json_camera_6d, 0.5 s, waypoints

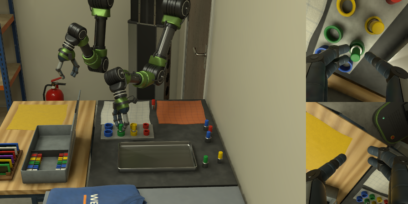R -446 -142 2147, -2 89 46, 78 -28 56, 40, tips 0 -29 145, 12 28 146, -12 28 146. L -147 109 1907, -5 86 51, 51 46 -73, 28, tips 0 23 145, 12 -22 146, -12 -22 147. Base. Camera 1868, 2 -89 -46
{"right": {"position": [-0.446, -0.142, 2.147], "rotation": [-0.624, -0.374, 0.686, 0.781, -0.275, 0.561], "gripper": 0.040, "thumb": [0.000, -0.029, 0.145], "index": [0.012, 0.028, 0.146], "middle": [-0.012, 0.028, 0.146]}, "left": {"position": [-0.147, 0.109, 1.907], "rotation": [0.858, -0.225, 0.461, 0.511, 0.458, -0.728], "gripper": 0.028, "thumb": [0.000, 0.023, 0.145], "index": [0.012, -0.022, 0.146], "middle": [-0.012, -0.022, 0.147]}, "base": [0.000, 0.000, 0.000]}

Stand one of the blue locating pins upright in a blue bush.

{"right": {"position": [-0.446, -0.142, 2.147], "rotation": [-0.624, -0.375, 0.686, 0.781, -0.275, 0.561], "gripper": 0.040, "thumb": [0.000, -0.029, 0.146], "index": [0.012, 0.028, 0.146], "middle": [-0.012, 0.028, 0.146]}, "left": {"position": [-0.114, 0.082, 1.890], "rotation": [0.843, -0.236, 0.484, 0.536, 0.448, -0.715], "gripper": 0.032, "thumb": [0.000, 0.025, 0.145], "index": [0.012, -0.024, 0.146], "middle": [-0.012, -0.024, 0.147]}, "base": [0.000, 0.000, 0.000]}
